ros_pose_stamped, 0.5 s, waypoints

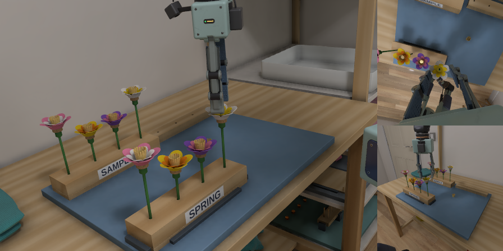R 386 237 215, 0 0 -100, 82 -58 0, 55. Base. Camera -259 545 470, 86 -32 -40, -38 -92 -10
pose: {position: {x: 0.3857, y: 0.2374, z: 0.2146}, orientation: {x: -0.888, y: -0.460, z: 0.000, w: 0.000}}
gripper: {position: 0.0551}
base: {forward: 0.0000, left: 0.0000, turn_left: 0.000}

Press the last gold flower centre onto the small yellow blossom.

pose: {position: {x: 0.4654, y: 0.2196, z: 0.2213}, orientation: {x: -0.921, y: -0.390, z: -0.001, w: 0.001}}
base: {forward: -0.0004, left: 0.0003, turn_left: 0.000}
